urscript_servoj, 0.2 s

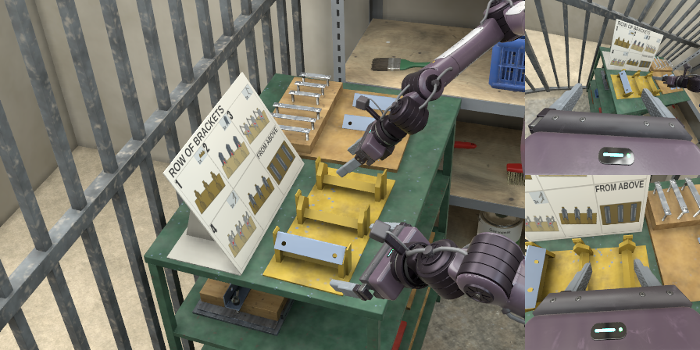R joints 25 63 -56 121 -24 -62 -77, 491 -240 132, 66 -13 -74, -18 -98 0, 78. L joints -34 46 54 137 -68 8 -93, 409 283 340, 66 -55 -51, -46 -83 31, 110. Torso joints 863. Base. Camera 305 1174 1238, 21 -75 -62, -98 -20 -9
servoj([0.4308, 1.1068, -0.9809, 2.1129, -0.4205, -1.0843, -1.3439]) # right
rq_move(75) # right
servoj([-0.5946, 0.8038, 0.9467, 2.3908, -1.1932, 0.1389, -1.6304]) # left
rq_move(0) # left
set_torso([0.863])
set_base([0.000, 0.000, 0.0000])

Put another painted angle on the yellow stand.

servoj([0.3871, 1.3012, -0.9985, 2.1375, -0.3107, -0.9245, -1.3635]) # right
servoj([-0.5946, 0.8043, 0.9463, 2.3907, -1.1931, 0.1380, -1.6297]) # left
set_base([0.000, 0.000, 0.0002])
